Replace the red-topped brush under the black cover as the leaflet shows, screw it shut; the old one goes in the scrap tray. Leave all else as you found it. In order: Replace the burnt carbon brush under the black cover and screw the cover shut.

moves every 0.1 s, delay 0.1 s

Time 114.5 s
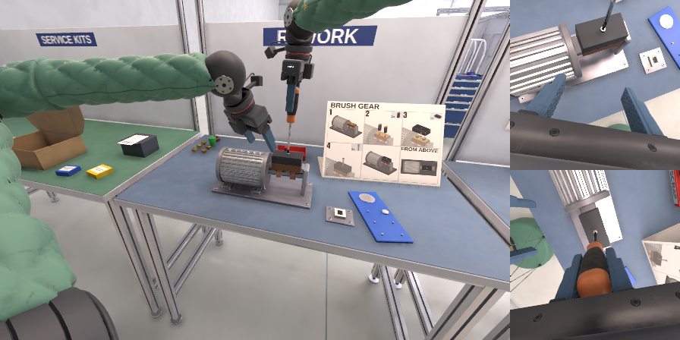C529 R528542410496600503558500581029e578470291 L508561390538585536568500427075e363523353

R500500497499546499500
R500498497499520499500
R501495497499505500500
R501493498
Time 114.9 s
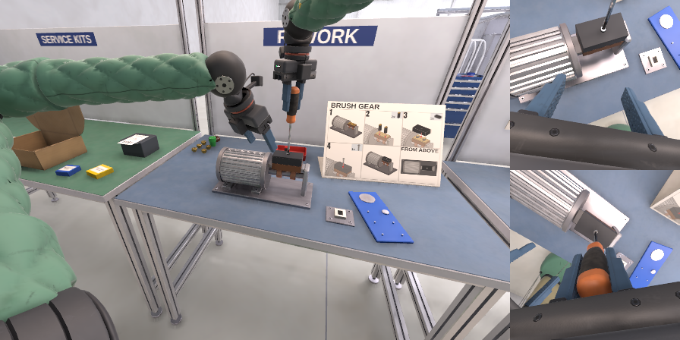C529 R529542410498600504586500551029e572466288 L508561390538585536568500427075e364522353

R501493497500484500500
R499496497500460500500
R500498497500445500500
R501499499500442500500
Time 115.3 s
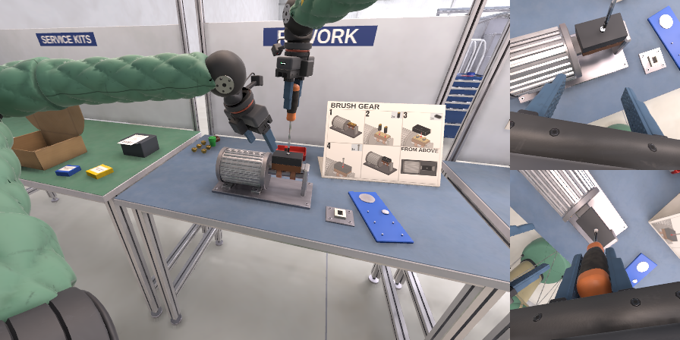C529 R528540410497600502551500586029e579470291 L508561390538585536568500427075e363522353

R501499498500440500500
R500499498500441500500
R500499497501440500500e510526519
R500498497501441500500
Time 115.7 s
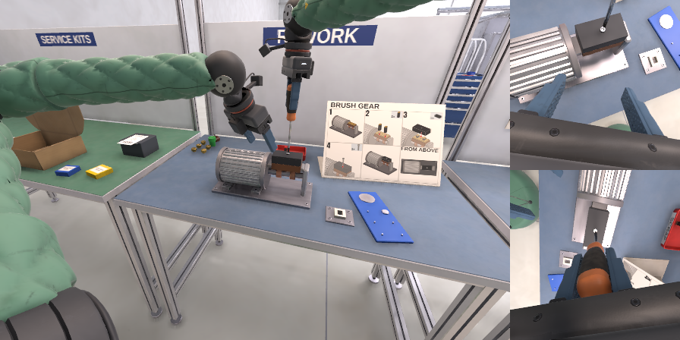C529 R528541409496600499464500593029e588479295 L508561390538585536568500427075e363523352

R500498497500442500500
R501499498500443500500
R501499498500442500500
R501499498500442500500
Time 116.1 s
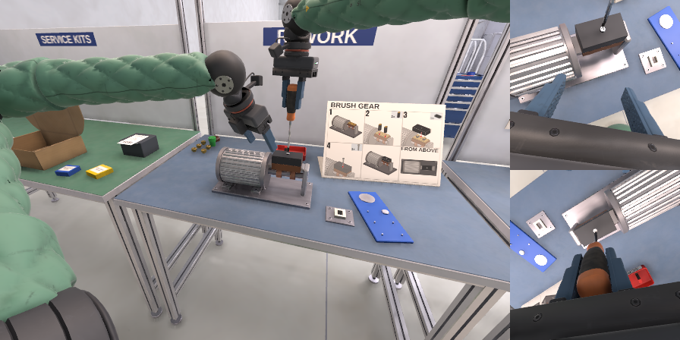C529 R529541409498600497405500533029e593488300 L508561390538585536568500427075e363523353

R501499498500444500500e498520514
R501498498501444500500
R500497498501443500500
R501499498500444500500
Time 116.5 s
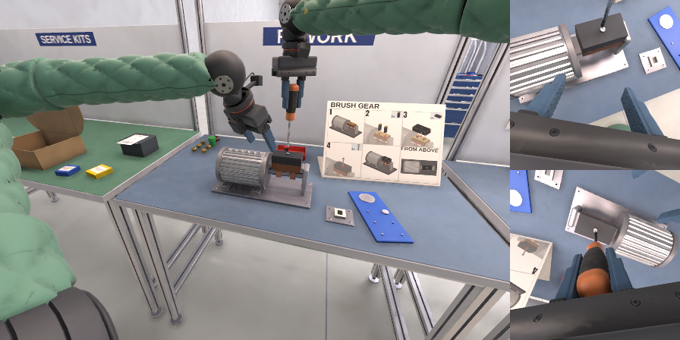C529 R529541409501600497413500450029e596494303 L508561390538585536568500427075e363523352

R501499499500444500500
R501499499500444500500
R500499499500443500500e498516509
R500499498500443500500
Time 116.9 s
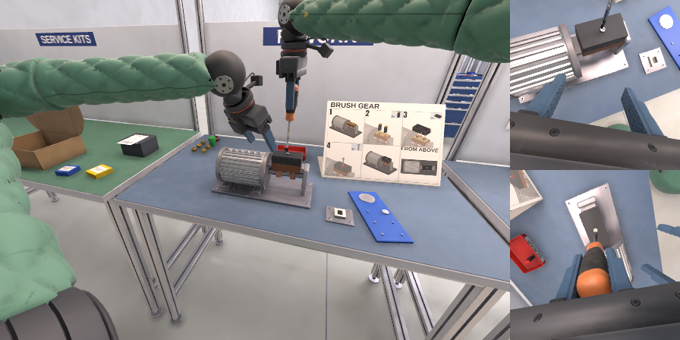C529 R529541409503600499470500405029e599499305 L508561390538585536568500427075e363523352

R500498498500443500500
R500498499500444500500
R500498499500443500500
R500499499501444500500
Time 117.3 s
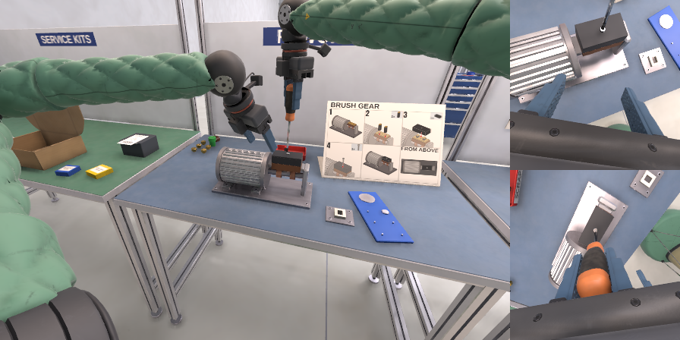C529 R529541409503600502561500421029e602506307 L508561390538585536568500427075e363523352

R500499498501444500500e499515508
R500498498500443499500
R500498498500445499500
R499498498500446500500
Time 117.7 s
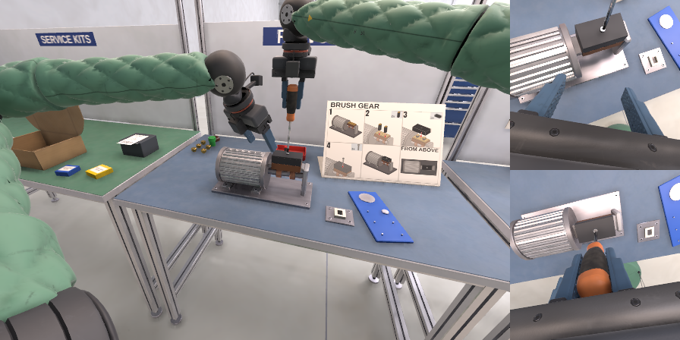C529 R529541410501600504598500482029e604509308 L508561390538585536568500427075e363523352

R500499498500446500500
R500499498500456500500
R500498498500477500500
hold
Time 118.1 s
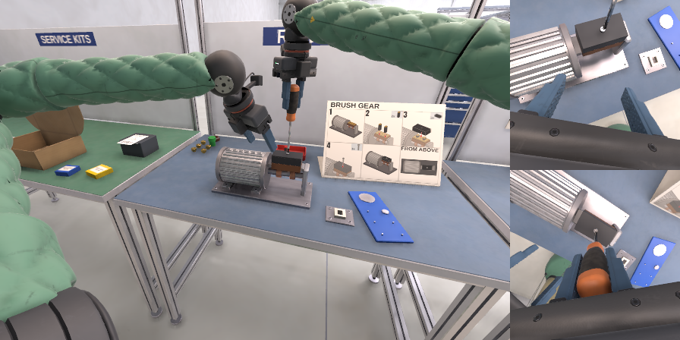C529 R528541409498600503586500551029e605515310 L508561390538585536568500427075e363523352

hold
R500498499501500500500
R501498499502500501500
hold
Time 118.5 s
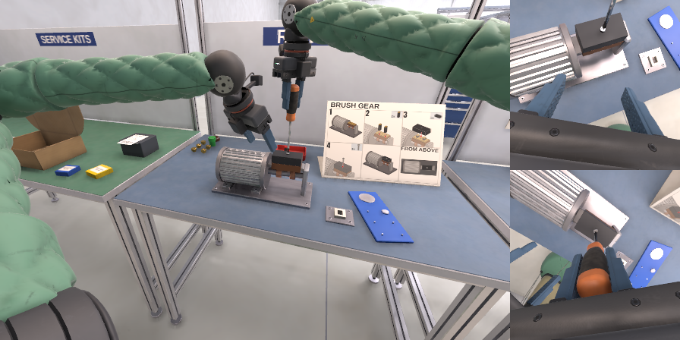C529 R528541410498600504586499551029e605515310 L508561390538585536568500427075e363523352

R501499498
R500500498
R499501498
R500502498
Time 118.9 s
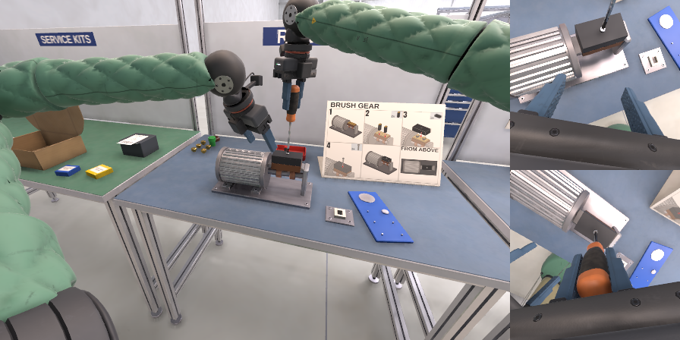C529 R528542410497600505586500551029e606516310 L508561390538585536568500427075e363523352

R500503498500504500500
R501502499500523500500
R501502499500544500500e491493501
R501502499500554500500
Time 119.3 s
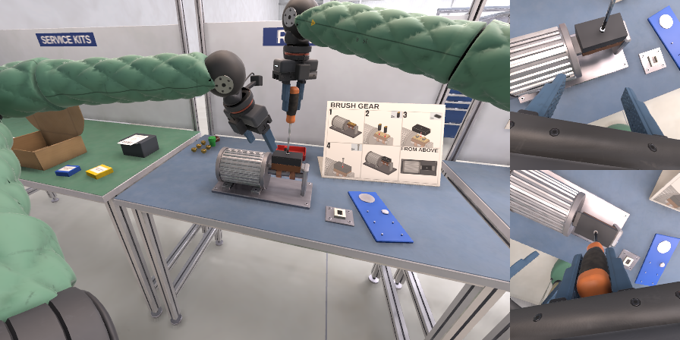C529 R529542410498600505596500529029e606515310 L508561390538585536568500427075e363523353

R501502499500555500500
R501502499500556500500
R501502498500556500500
R501502498500555500500e487492502
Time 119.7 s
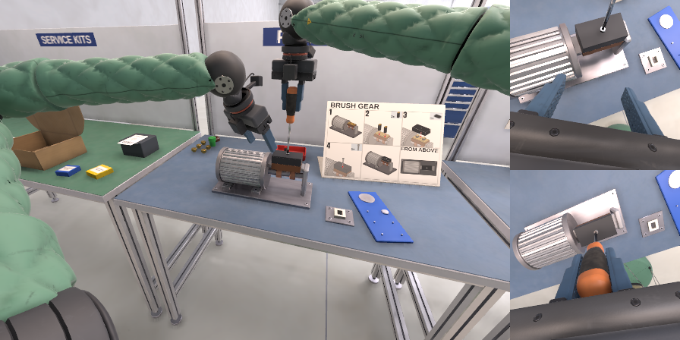C529 R529542410503600505587500450029e604510308 L508561390538585536568500427075e363523353

R500502498500557500500
R500502498500556500500
R500502497500556500500
R500502497500557500500e486493501
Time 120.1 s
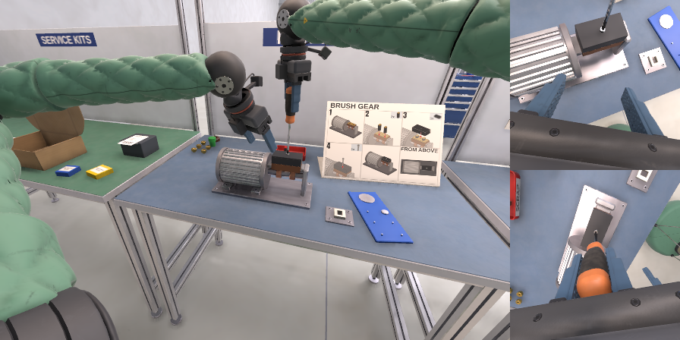C529 R529542410505600501511500401029e600503307 L508562390538585536568500427075e363523353

R500502498500558500500
R500502498500559500500
R499502498500558499500
R499502497500558499500e487493501
